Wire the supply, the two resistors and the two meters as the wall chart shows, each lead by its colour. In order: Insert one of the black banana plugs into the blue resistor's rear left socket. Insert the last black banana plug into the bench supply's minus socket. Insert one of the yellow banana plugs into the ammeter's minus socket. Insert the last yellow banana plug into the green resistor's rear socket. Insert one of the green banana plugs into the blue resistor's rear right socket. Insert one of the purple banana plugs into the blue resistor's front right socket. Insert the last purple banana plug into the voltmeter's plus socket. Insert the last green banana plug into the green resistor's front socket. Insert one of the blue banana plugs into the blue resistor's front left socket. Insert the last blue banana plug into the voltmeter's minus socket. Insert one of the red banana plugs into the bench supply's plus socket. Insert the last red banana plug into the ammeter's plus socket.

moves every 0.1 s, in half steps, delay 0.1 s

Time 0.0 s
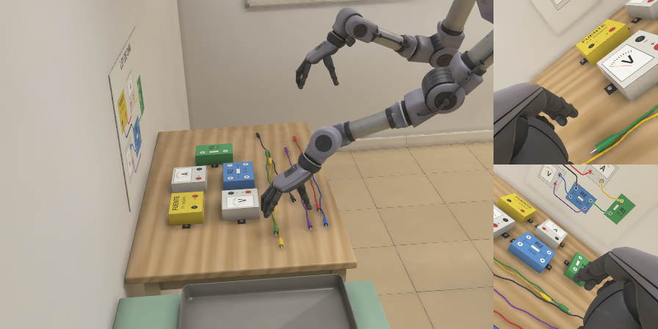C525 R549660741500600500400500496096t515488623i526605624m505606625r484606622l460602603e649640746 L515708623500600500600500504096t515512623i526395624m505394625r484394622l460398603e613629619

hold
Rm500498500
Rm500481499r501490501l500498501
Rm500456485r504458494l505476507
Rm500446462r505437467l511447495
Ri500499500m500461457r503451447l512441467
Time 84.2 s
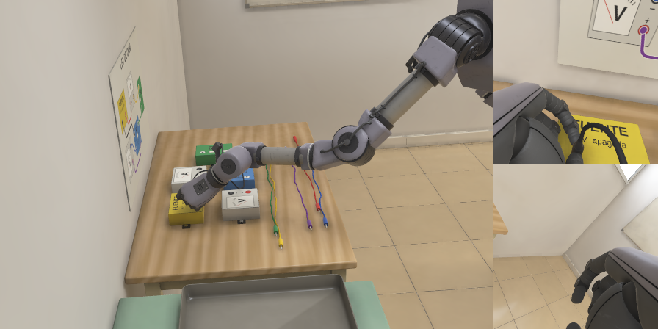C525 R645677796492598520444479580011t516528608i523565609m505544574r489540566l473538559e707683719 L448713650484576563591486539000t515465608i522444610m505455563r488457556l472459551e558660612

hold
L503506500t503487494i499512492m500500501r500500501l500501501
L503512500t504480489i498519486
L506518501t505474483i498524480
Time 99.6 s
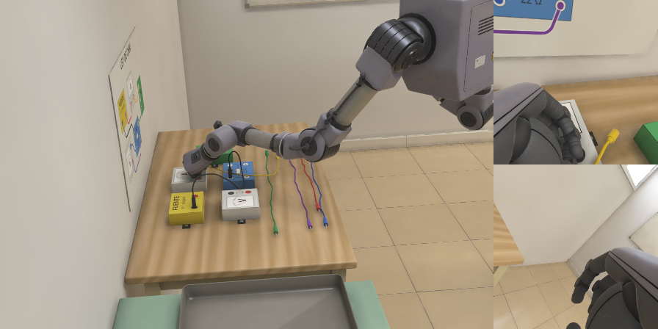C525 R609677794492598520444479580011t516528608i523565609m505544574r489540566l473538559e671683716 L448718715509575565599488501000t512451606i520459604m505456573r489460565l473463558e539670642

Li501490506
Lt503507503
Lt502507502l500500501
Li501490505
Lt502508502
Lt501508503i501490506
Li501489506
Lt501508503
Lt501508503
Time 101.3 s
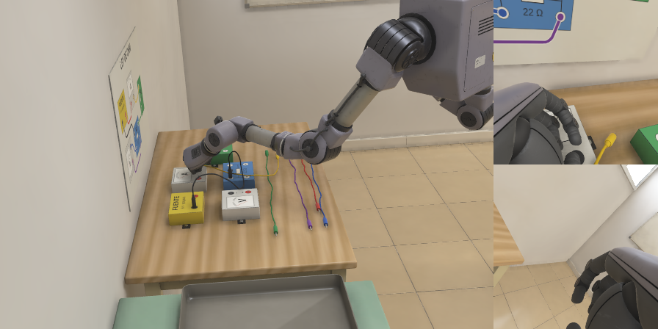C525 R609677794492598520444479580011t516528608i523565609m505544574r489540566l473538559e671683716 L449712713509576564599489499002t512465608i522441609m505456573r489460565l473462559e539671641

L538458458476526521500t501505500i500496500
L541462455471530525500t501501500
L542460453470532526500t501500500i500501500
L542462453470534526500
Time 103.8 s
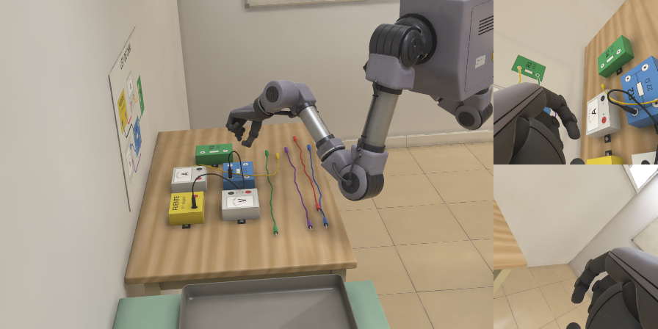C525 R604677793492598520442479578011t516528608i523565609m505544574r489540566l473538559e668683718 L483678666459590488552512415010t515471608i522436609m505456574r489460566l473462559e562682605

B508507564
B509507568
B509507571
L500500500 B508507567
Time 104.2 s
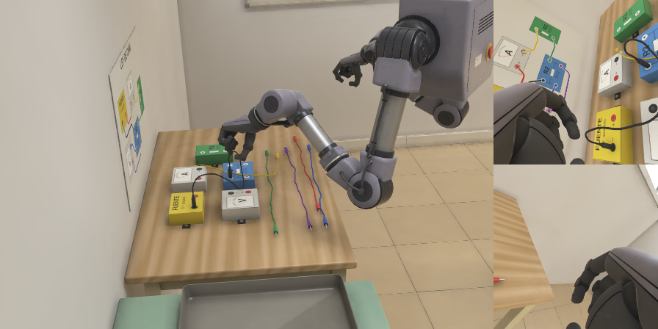C525 R574677786488598518429479567011t516528608i523565609m505544574r489540566l473538559e651683724 L478678639462590481566512426010t515471608i522436609m505456574r489460566l473462559e566682594

B507507558
B506505546
B504503531
B502501515
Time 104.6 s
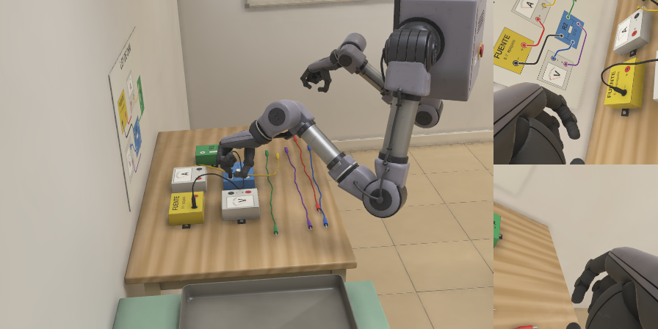C525 R547677775485598516418479553011t516528608i523565609m505544574r489540566l473538559e633683727 L478678613466590474578512439010t515471608i522436609m505456574r489460566l473462559e573682583

B501501509
B503501518
B505501535
B508502551
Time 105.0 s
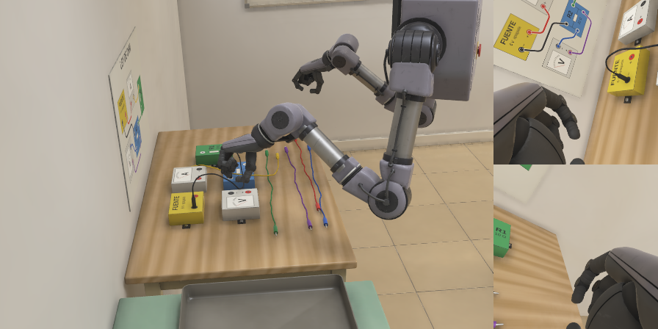C525 R540677771484598515415479549011t515528608i523565609m505544574r489540566l473538559e628683727 L479678606467590473581512443010t515471608i522436609m505456574r489460566l473462559e575682582

B510503562
B511503568
B511503570
B510503570
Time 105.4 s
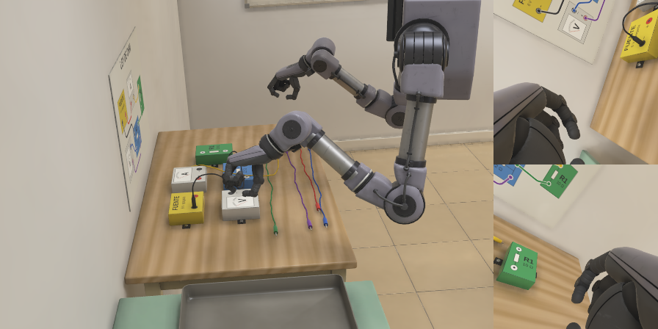C525 R516677756482598512408479534011t516528608i523565609m505544574r489540566l473538559e611683728 L484678583472590467590512457010t515471608i522436609m505456574r489460566l473462559e584682575

B509503563
B508502554
B507502541
B504501525
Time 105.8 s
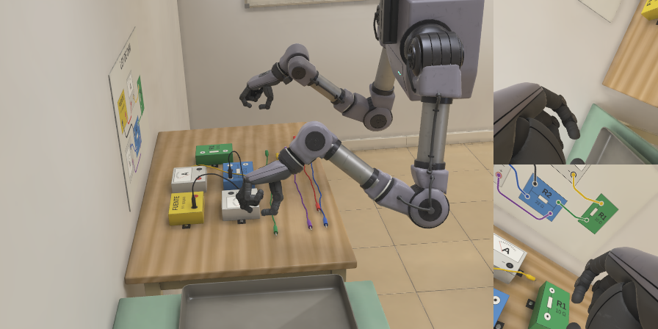C525 R494677735480598509404479516011t516528608i523565609m505544574r489540566l473538559e592683725 L495678559479590463596512475010t515471608i522436609m505456574r489460566l473462559e594682570

hold
hold
hold
hold
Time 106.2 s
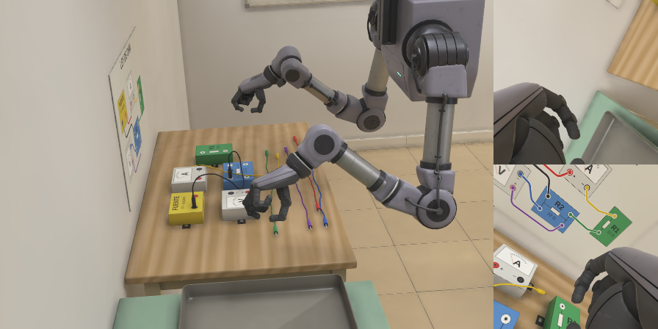C525 R489677730480598508403479512011t515528608i523565609m505544574r489540566l473538559e588683724 L498678554481590462597512479010t515471608i522436609m505456574r489460566l473462559e597682569

hold
hold
R484512502503496500500
R462526504506492501500
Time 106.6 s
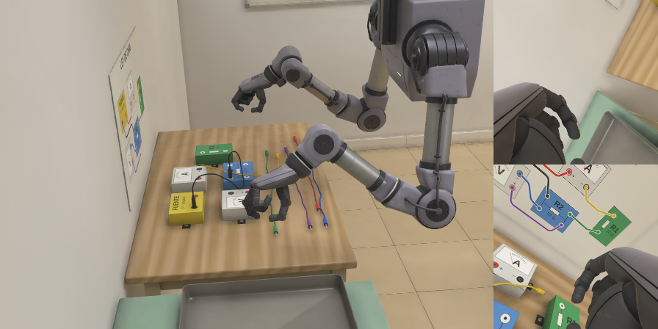C525 R489677730480598508403479512011t516528608i523565609m505544574r489540566l473538559e588683724 L498678554481590462597512479010t515471608i522436609m505456574r489460566l473462559e596682570

R438540505512488503500
R420552508516484505500
R408564508519478505500
R402568510521476504500
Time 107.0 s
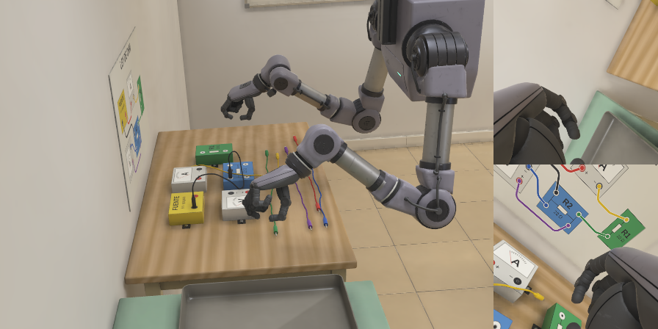C525 R477685731478597513403477502011t515528608i523565609m505544574r489540566l473538559e582682722 L498678554481590462597512479010t515471608i522436609m505456574r489460566l473462559e596682570

R402568510521476504500
R402566510522478506500
R403566509520478507500
R409562507519478505500
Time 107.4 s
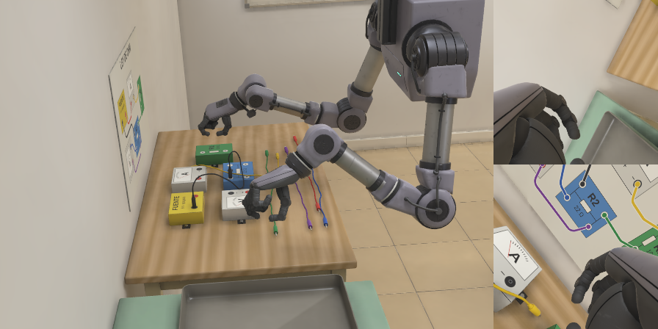C525 R456699734472593523405476481011t515528608i523565609m505544574r489540566l473538559e570680718 L498678554481590462597512479010t515471608i522436609m505456574r489460566l473462559e596682570

R428550508515484503500
R451534505510490503500
R474518502505494504500
R492506499
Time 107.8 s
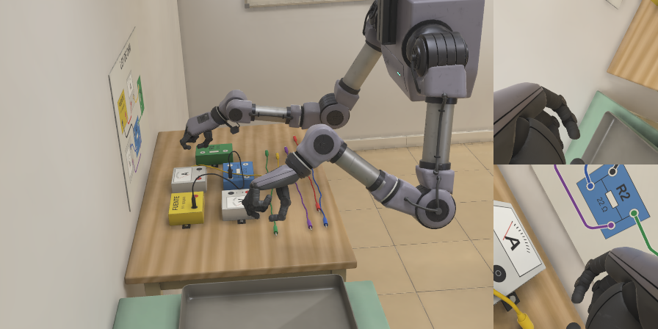C525 R441710735467590530408477467011t516528608i523565609m505544574r489540566l473538559e557675716 L498678554480590462597512479010t515471608i522436609m505456574r489460566l473462559e596682570

hold
hold
R502518499499502498500
R503538498498504497500
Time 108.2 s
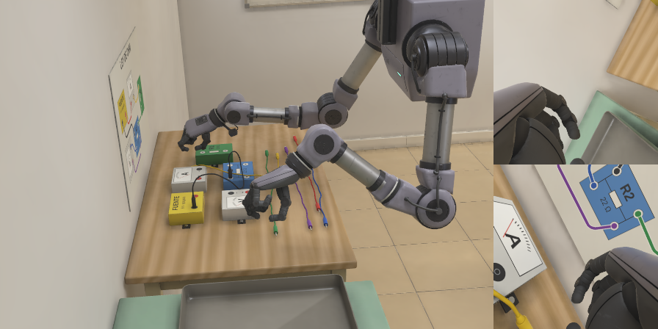C525 R440710735466589530409476466011t516528608i523565609m505544574r489540566l473538559e557674716 L498678554481590462597512479010t515471608i522436609m505456574r489460566l473462559e597682570

R504550495496504498500
R502550493496504498500
R504542492
R504530492499502498500
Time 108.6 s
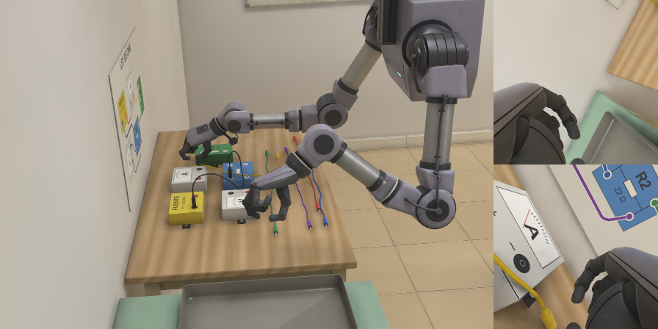C525 R440720734468590529408477469011t516528608i523565609m505544574r489540566l473538559e556674714 L498678554481590462597512479010t515471608i522436609m505456574r489460566l473462559e596682570

R505524491
R504518492
R504512495
hold
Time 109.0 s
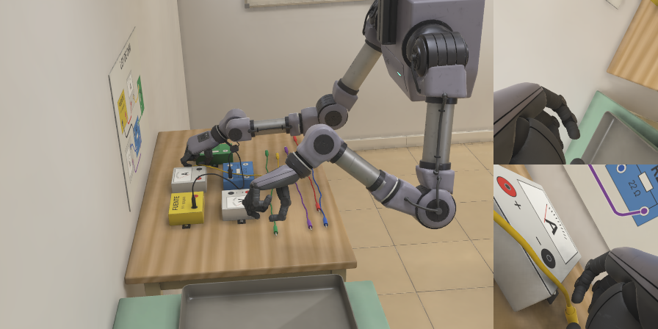C525 R441725732469591528407478470011t516528608i523565609m505544574r489540566l473538559e556675712 L498678554481590462597512479010t515471608i522436609m505456574r489460566l473462559e596682570

R500500500
hold
Rt500501500i500499500
R498500501t500504500i500496500
Ri500496500
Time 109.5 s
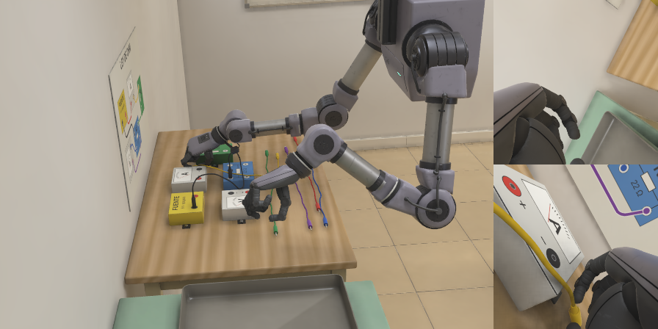C525 R441726732469591528407478470010t516529608i522564609m505544574r489540566l473538559e556675712 L498678554481590462597512479010t515471608i522436609m505456574r489460566l473462559e596682570

Rt500503500i500495500
Rt500502500i500495500
Rt500502500i500495500
Rt500503500i500495500
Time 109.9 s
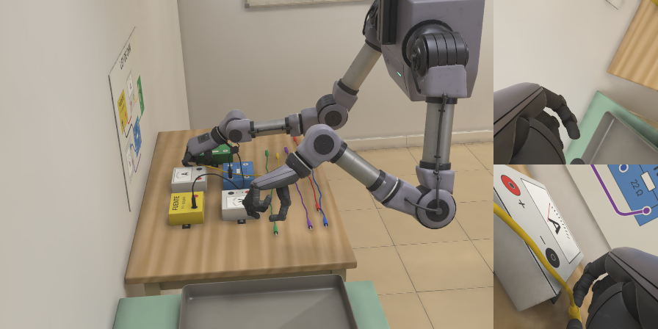C525 R441726732469591528407478470003t516533608i522558609m505544574r489540566l473538559e556675712 L498678554481590462597512479010t515471608i522436609m505456574r489460566l473462559e596682570

Rt500499500i500499500
Rt501502498i500498498m500500499r500500499
Rt501505497i500495496m500500497r500500497l500500498
Rt501508497i499493496
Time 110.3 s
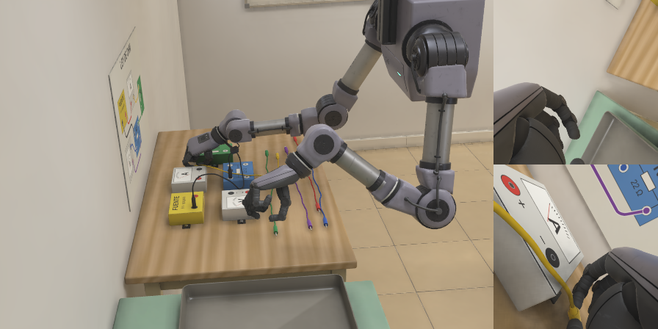C525 R441726732469591528407478470001t516533608i522556609m505544574r489540566l473538559e556675712 L498678554481590462597512479010t515471608i522436609m505456574r489460566l473462559e596682570

Rm500500497r500500497l500500497
Rt501507498i499493497m500500497r500500497
Rt501507498i499492496m500500497r500500497l500500498
Rm500500497r500500497l500500498
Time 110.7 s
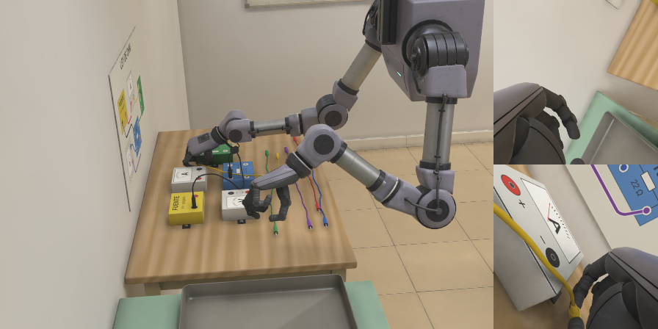C525 R441726732469591528407478470000t515535607i522555609m505544569r489540561l473538556e556675712 L498678554481590462597512479010t515471608i522436609m505456574r489460566l473462559e596682570

Rt502508497m500500497r500501497l500500498
hold
R500496500t502509496i499490494m500500497r500501498l500501498
R500482500497502500500t503514493i499485490r500501498
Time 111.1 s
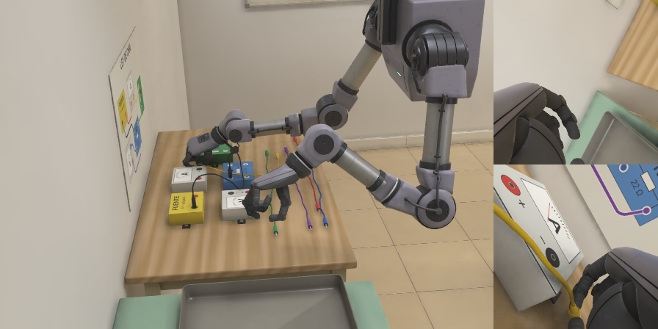C525 R441726732469591528407478470000t515535608i522555610m505544566r488541558l473538554e556675712 L498678554481590462597512479010t515471608i522436609m505456574r489460566l473462559e596682570

R500468500492506499500t503515493m500501498l500501498
R500460500480514497500t503516492i499484489m500501498r500501499l500501499
R501458502470522498500r500501499l500501499
R500456500462528496500l500501499
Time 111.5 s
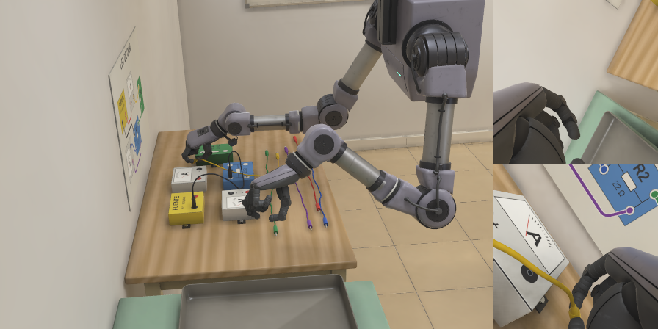C525 R441719732472594521405476480000t514535608i522555610m505545563r488542556l472539552e556675713 L498678554481590462597512479010t515471608i522436609m505456574r489460566l473462559e596682570

R500456497459530496500
R500454490459532496500
R501458484461532495500
R501460479459532496500
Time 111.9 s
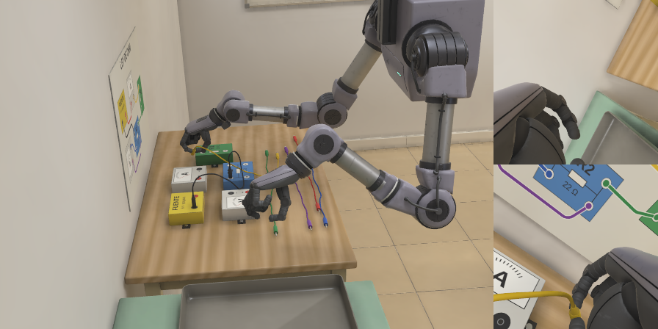C525 R442710730477597499403477509000t514535608i522555610m505545563r488543556l472540551e556674715 L498678554481590462597512479010t515471608i522436609m505456574r489460566l473462559e596682569

R503462478459532496500
R504462476459532496500
R504466476459532496500
R513486480459532496500
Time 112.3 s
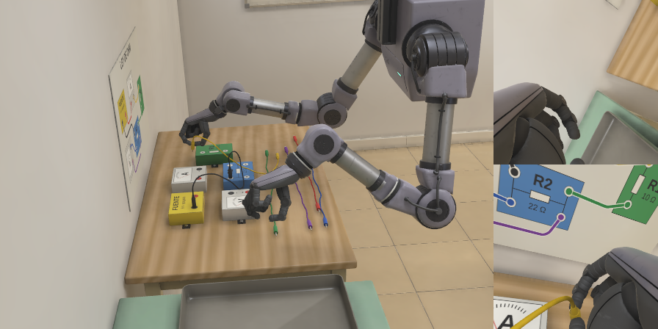C525 R442702724476594475408486537000t514535608i522555610m505545563r488543556l472540551e556674715 L498678554481590462597512479010t515471608i522436609m505456574r489460566l473462559e596682570

R523508484458532495500
R530528492461530495500
R527532499465528497500
R523530500470522498500
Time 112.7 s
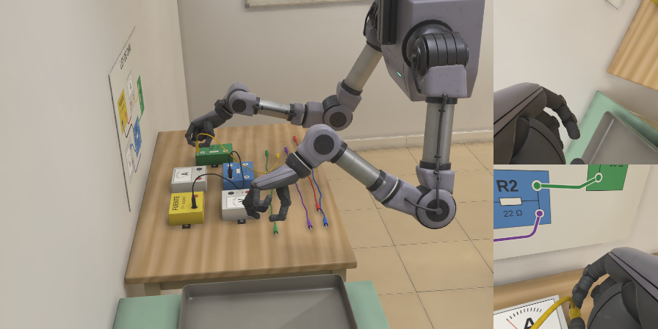C525 R447704721471584455419504559000t514535608i522555610m505545563r488543556l472540551e560676715 L498678554481590462597512479010t515471608i522436609m505456574r489460566l473462559e596682570

R519524498480514497500
R509514498490506500500t505516493i499483488
R502504499
R500500500500500500500
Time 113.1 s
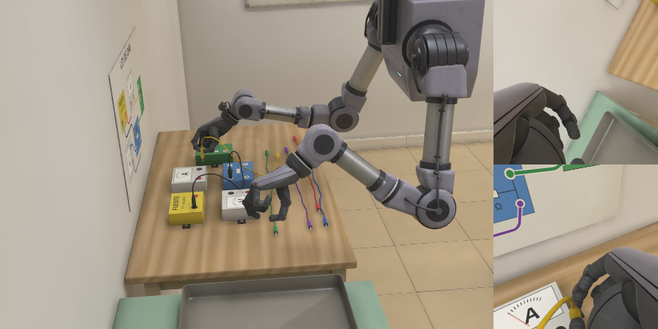C525 R450708720467578447425512565000t514535608i522555610m505545563r488543556l472540551e565678716 L498678554481590462597512479010t515471608i522436609m505456574r489460566l473462559e596682569

hold
R499500498
R492502486499502498500
R485504474
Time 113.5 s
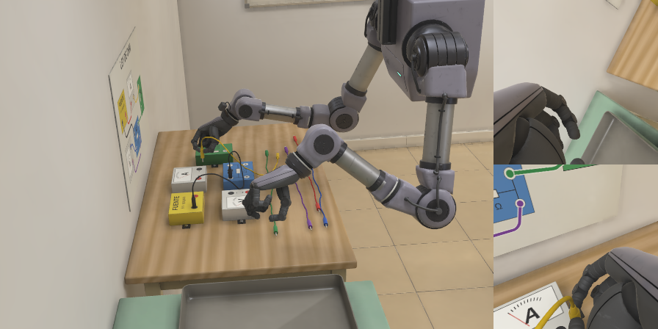C525 R450708720467579447425512565000t514535608i522555610m505545563r488543556l472540551e565678716 L498678554481590462597512479010t515471608i522436609m505456574r489460566l473462559e596682570

R485508474499504498500
R489514483
R497518492499502498500
R499516498
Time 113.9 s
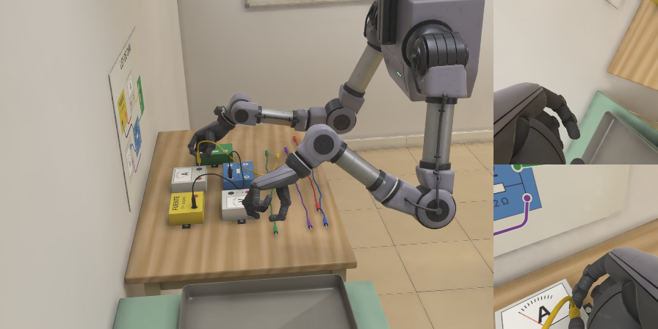C525 R447710715467578447427514566000t514535608i522555610m505545563r488543556l472540551e562678711 L498678554481590462597512479010t515471608i522436609m505456574r489460566l473462559e596682570

R500514500
R500512500
R500510500
hold
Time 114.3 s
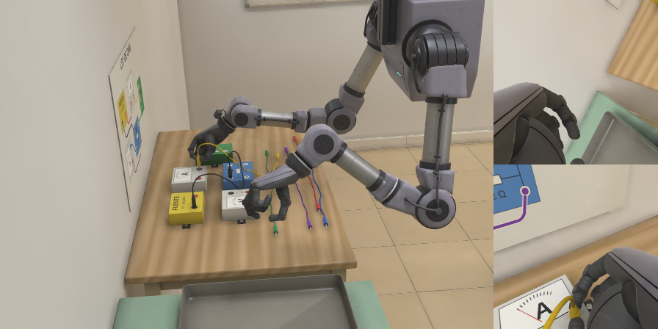C525 R447712715467578447427514567000t514535608i522555610m505545563r488543556l472540551e562678711 L498678554481590462597512479010t515471608i522436609m505456574r489460566l473462559e596682570

R503504500
hold
Rt505519490i498480484
R504508499t507528481i498473474m500500501r500500501
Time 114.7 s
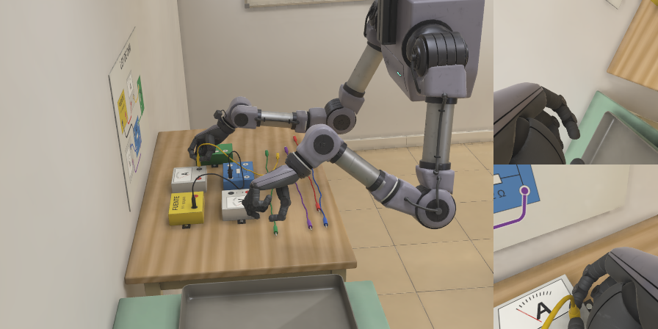C525 R447713715467578447427514567000t515535608i522555610m505545563r488543556l472540551e562678711 L498678554481590462597512479010t515471608i522436609m505456574r489460566l473462559e597682570

R505512496t508531478i498471471
R505520496t508532478
R508526497i498470470m500500499
R506522498r500500499
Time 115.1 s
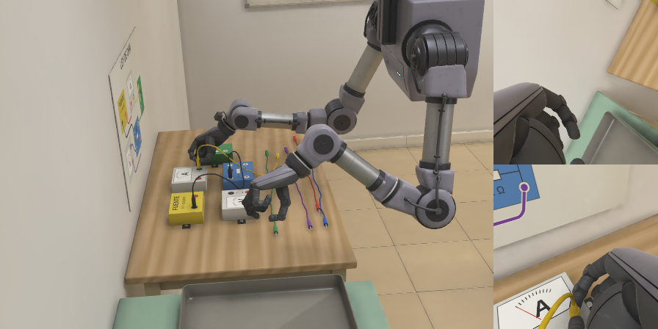C525 R447714715467578447427514567000t515537608i522557610m505545563r488543556l472540551e562678711 L498678554481590462597512479010t515471608i522436609m505456574r489460566l473462559e596682570

R509526498
R510530497
R509526495t507529479
R509524495499500498500
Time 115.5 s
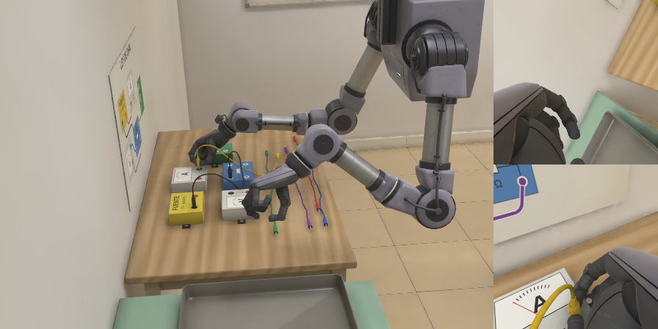C525 R447717715466578447427513567000t516538608i522558610m505545562r488543556l472540551e563678711 L498678554481590462597512479010t515471608i522436609m505456574r489460566l473462559e597682570

R509522495
hold
Rt506528481i498467469
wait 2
R504506499t503515492i499480487
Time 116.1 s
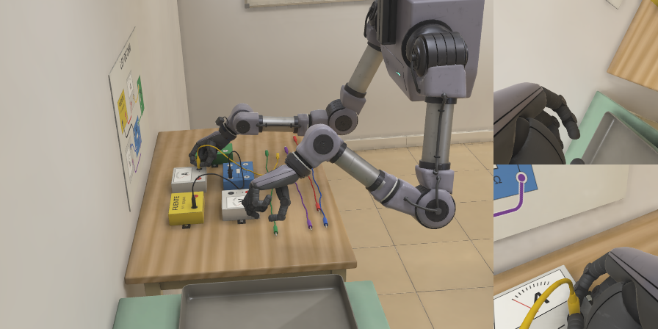C525 R447718715466578447427513567000t517539608i522559610m505545562r488543556l472540551e564678710 L498678554480590462597512479010t515471608i522436609m505456574r489460566l473462559e597682570

R501498502t500499500i500499500
Ri500501500
Rt500499500
R500498500t500499500i500501500
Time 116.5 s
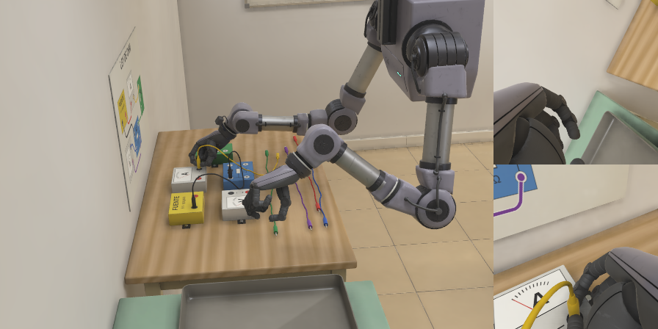C525 R448718715467578447427514566000t516537608i522560611m505545562r488543555l472540551e563678711 L498678554481590462597512479010t515471608i522436609m505456574r489460566l473462559e596682569

R500492500i500501500
R499480498500502500500t500496500i500504500
R497470500497502500500t499501500i500499499m500499512r500497511l501498509
R497464500497502500500t499504500
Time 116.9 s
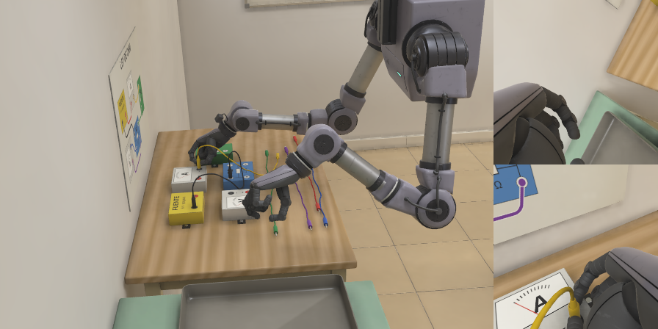C525 R448715715467578447427515567004t516535608i522562611m505545563r488542556l472540551e563678711 L498678554481590462597512479010t515471608i522436609m505456574r489460566l473462559e596682569

R497464500i500499499
R499478498t500503500
Rt500503500
R500502500
